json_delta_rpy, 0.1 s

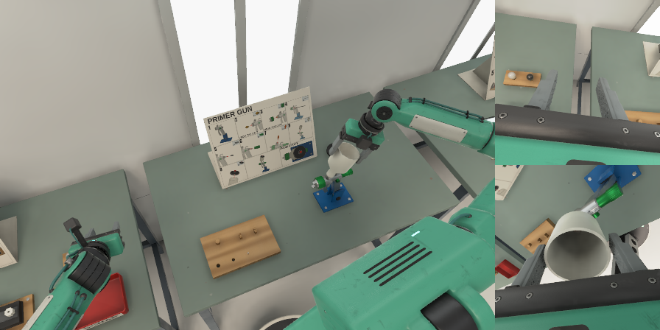R 461 -394 302, 7 33 -94, -65 -70 -30, 82. L 616 323 338, 74 -20 -64, -27 -96 0, 53. Base. Camera 114 189 1180, 46 -29 -84, -55 -84 -1

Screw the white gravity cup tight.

{"right": {"grip": 0.38}}
